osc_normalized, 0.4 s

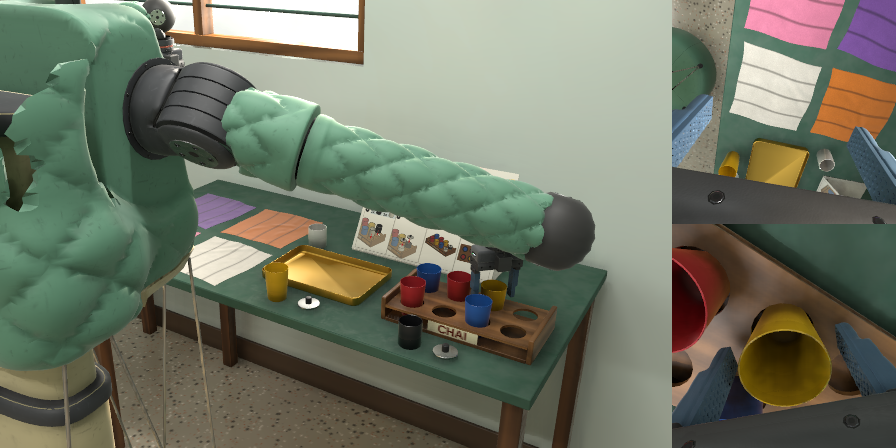R 699 -554 855, 0 0 -100, 64 -77 0, 80. L 679 359 1224, 0 0 -100, 100 -7 0, 110. Base. Camera -738 -871 1626, 82 42 -39, 46 -89 1

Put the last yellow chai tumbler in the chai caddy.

[-0.001, 0.001, 0.051, 0.000, 0.000, 0.000, -0.46, 0.000, 0.000, 0.000, 0.000, 0.000, 0.000, -1.00, 0.000, 0.000, 0.000]
